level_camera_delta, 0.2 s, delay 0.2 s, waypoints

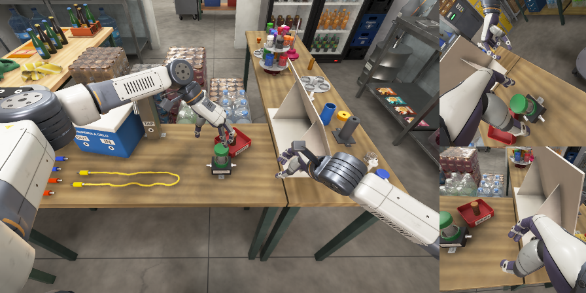R 193 521 387, -47 87 18, 36 1 93, 46, tips 15 16 125, 24 77 125, 6 77 126, -10 40 66, -21 39 60. L -24 475 471, -1 100 0, -94 -1 34, 89, tips 15 6 124, 23 -96 127, 6 -100 125, -10 -40 65, -22 -40 59. Base. Head 10 48. Camera 660, 0 74 68, 100 0 0

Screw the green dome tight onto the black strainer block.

R500500500500500500499t500500500i500500501m500500500r500500499l501500499 L472470486500481500501t500501499i499495498m499501499r500500499l501501501 B500499500 E499500
